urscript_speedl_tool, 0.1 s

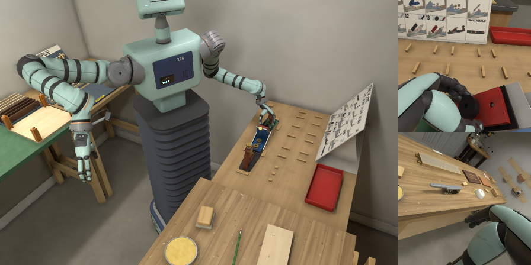R -365 661 655, 1 100 0, 2 0 -100, 81, tips 13 -10 103, 18 89 104, 3 90 105. L 309 1006 1273, -34 71 -62, -93 -34 12, 37, tips 13 -15 104, 21 -65 105, 6 -65 105. Base. Camera 1081, -3 63 77, 100 5 0

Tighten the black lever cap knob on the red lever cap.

speedl(in_tool([0.000, 0.000, 0.000, 0.00, 0.00, 0.00]), a=5) # right
rq_move(0) # right
set_thumb([0.000, 0.000, 0.000]) # right
set_index([0.000, 0.000, 0.000]) # right
set_middle([0.000, 0.000, 0.000]) # right
speedl(in_tool([0.003, -0.005, 0.002, 0.02, 0.02, -2.07]), a=5) # left
rq_move(137) # left
set_thumb([0.000, 0.000, 0.000]) # left
set_index([0.000, 0.000, 0.000]) # left
set_middle([0.000, 0.000, 0.000]) # left
set_base([0.000, 0.000, 0.00])
